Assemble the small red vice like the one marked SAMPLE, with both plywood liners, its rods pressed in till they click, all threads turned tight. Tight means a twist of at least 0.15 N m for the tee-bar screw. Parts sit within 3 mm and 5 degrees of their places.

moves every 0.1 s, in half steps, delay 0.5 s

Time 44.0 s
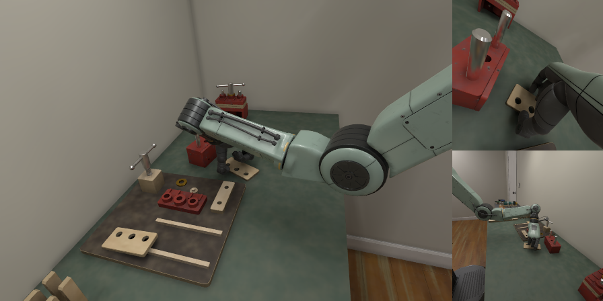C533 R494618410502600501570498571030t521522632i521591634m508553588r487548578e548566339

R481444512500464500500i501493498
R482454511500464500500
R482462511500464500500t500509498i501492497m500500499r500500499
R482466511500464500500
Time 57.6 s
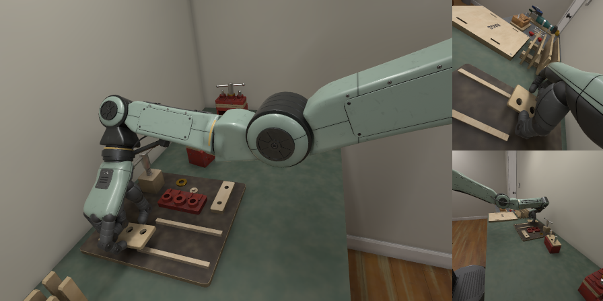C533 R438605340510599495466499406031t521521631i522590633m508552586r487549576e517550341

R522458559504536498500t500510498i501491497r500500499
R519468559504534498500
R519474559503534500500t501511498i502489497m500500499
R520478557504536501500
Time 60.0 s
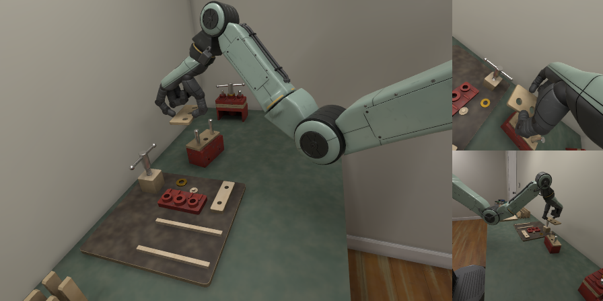C533 R463573413500600499404500527031t522522632i522591633m508554578r487551570e543566362

R500502503501502501500
Rt501524492i503477491r500500499
hold
R500502500
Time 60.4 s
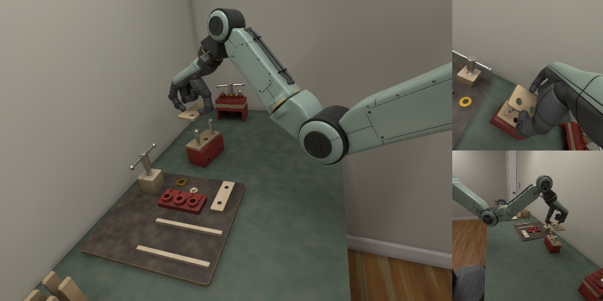C533 R467576424499600500413499549031t522522632i521591633m508554577r487552569e545568363

R500512500500500497500
R500524500
R500534500500500497500
R500538500498500496500
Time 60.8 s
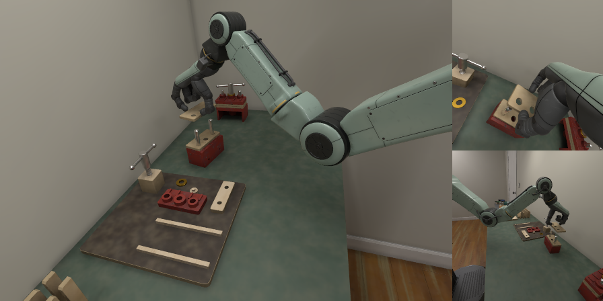C533 R467577426498600501415498553031t522522632i522591633m508554576r487552569e546568363

R500532500
R500520500
R500512500
R499508501
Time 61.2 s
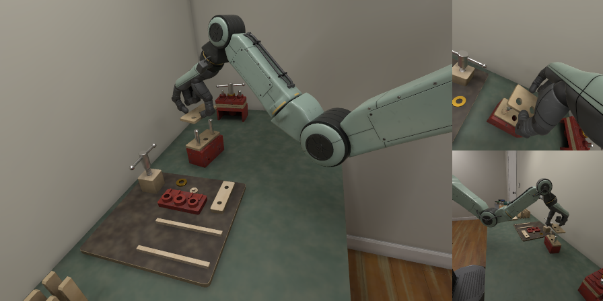C533 R467579426499600501415499553031t522522632i521591633m508554576r487552568e546569362

R497506500
R497504497
R501504496
R503504497
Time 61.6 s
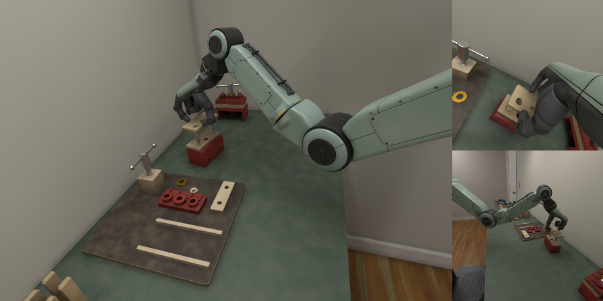C533 R467586426501600500415501553031t522522632i521591633m508554576r487552568e547571361

R503504500
R503502503
hold
R499502501
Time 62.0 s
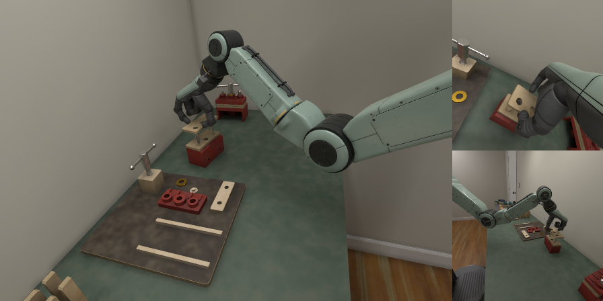C533 R467587426501600500415501553031t522522632i521590633m508554576r487552568e547571361

hold
R499500499
hold
hold
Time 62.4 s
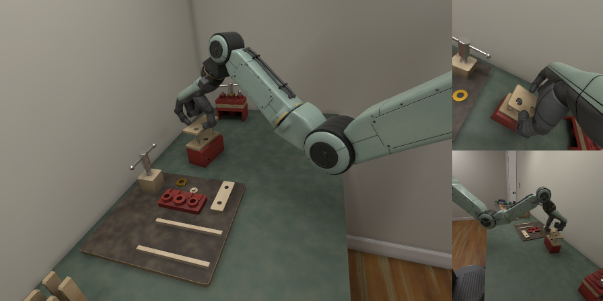C533 R468588426501600500415501553031t522522632i521591633m508554576r487552568e548572360

R500516500
R500534500
R500546500
R500544500
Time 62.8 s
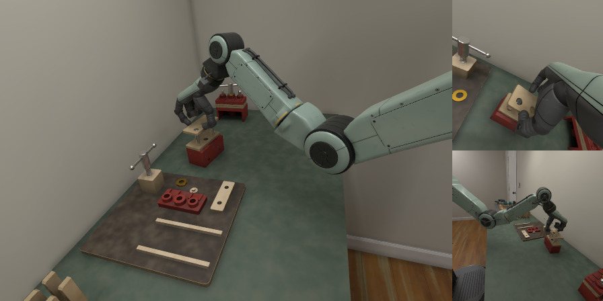C533 R467589426501600500415501553031t522522632i521591633m508554576r487552568e548572360

R501534499
R500522500
hold
R500502500
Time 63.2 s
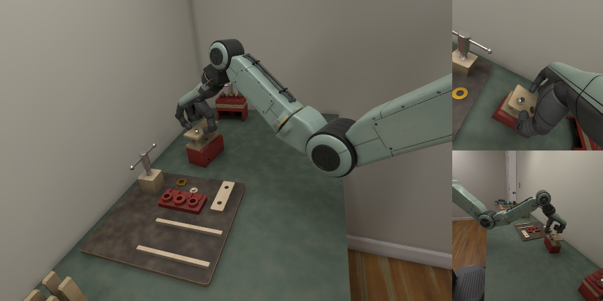C533 R467594426501600500415501553031t522522632i521591633m508554576r487552568e549573359

hold
hold
Rt500518494i503482494
R501498499t500506499i501494499
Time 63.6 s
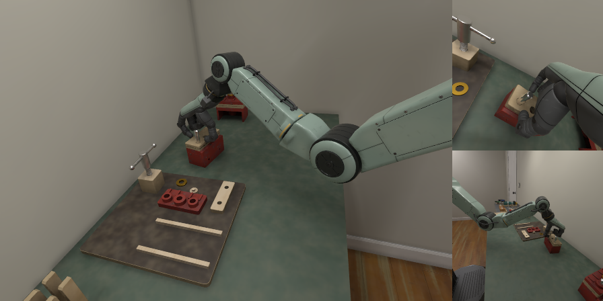C533 R467600426501600500415501553031t522522632i521591633m508554576r487552568e550576358

Rt500500501i500500501
R500496500t500499502i500501502
R500486500i499501502
R500472500t499498502i499502502m500500501r500500501
R499450501m500499506r500498505
R499432501t499498501m500500507r500499506
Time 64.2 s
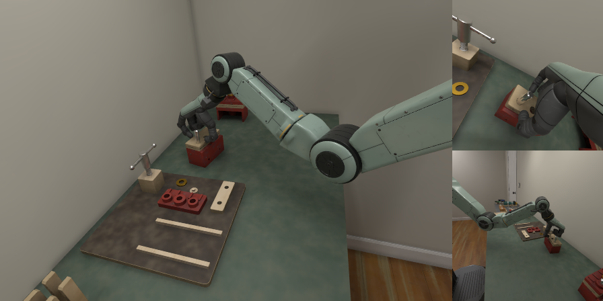C533 R467600426501600500415501553031t522522632i521591633m508554576r487552568e550576357

R500430500m500500507r500499506
R499442499i500501500m500500507r500499506
R499468499m500499506r500498505
Rr500499504
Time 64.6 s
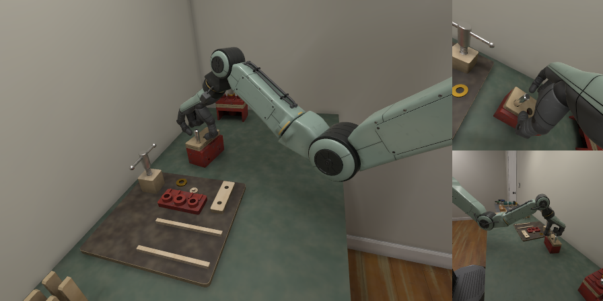C533 R467597426501600500415501553033t521521634i521592635m508554576r487552568e550575358

hold
hold
Ri500500501r500500501
Rt501497503i500504505m499500505
